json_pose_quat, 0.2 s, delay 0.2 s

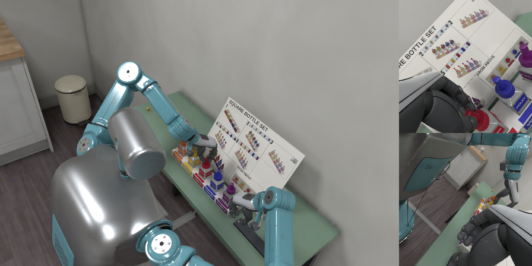R 390 -241 151, 0 1 -100, -3 100 1, 21, tips 15 29 124, 24 65 125, 7 65 126. L 477 51 130, 6 0 -100, -98 17 -6, 7, tips 15 -35 124, 23 -56 125, 6 -56 125. Base. Camera -148 -657 1092, 47 58 -66, 81 -59 6
{"right": {"position": [0.390, -0.241, 0.151], "rotation": [0.000, -0.015, 1.000, 0.003], "gripper": 0.021, "thumb": [0.015, 0.029, 0.124], "index": [0.024, 0.065, 0.125], "middle": [0.007, 0.065, 0.126]}, "left": {"position": [0.477, 0.051, 0.130], "rotation": [0.022, -0.644, 0.765, -0.018], "gripper": 0.007, "thumb": [0.015, -0.035, 0.124], "index": [0.023, -0.056, 0.125], "middle": [0.006, -0.056, 0.125]}, "base": [0.000, 0.000, 0.000]}

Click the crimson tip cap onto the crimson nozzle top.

{"right": {"gripper": 0.022, "middle": [0.006, 0.065, 0.126]}, "left": {"position": [0.477, 0.052, 0.142], "gripper": 0.024, "thumb": [0.014, -0.027, 0.124], "index": [0.023, -0.067, 0.125], "middle": [0.006, -0.066, 0.125]}}
